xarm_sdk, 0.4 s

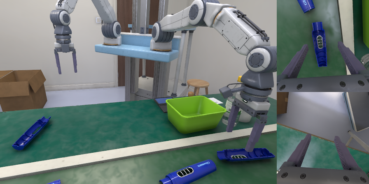R 679 -150 163, 0 0 -100, -87 50 0, 62. L 670 626 77, 0 0 -100, -81 -59 0, 80. Camera 1181 545 389, -80 -45 -39, -50 86 4
right.set_servo_cartesian([678.9, -150.1, 162.8, -179.9, -0.1, -120.0])
right.set_gripper_position(662)
left.set_servo_cartesian([669.9, 625.6, 77.1, -180.0, 0.1, -54.0])
left.set_gripper_position(845)

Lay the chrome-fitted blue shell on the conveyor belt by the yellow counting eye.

right.set_servo_cartesian([678.8, -150.3, 162.9, -179.9, -0.1, -120.0])
left.set_servo_cartesian([645.4, 598.4, 152.8, -180.2, 0.1, -54.0])
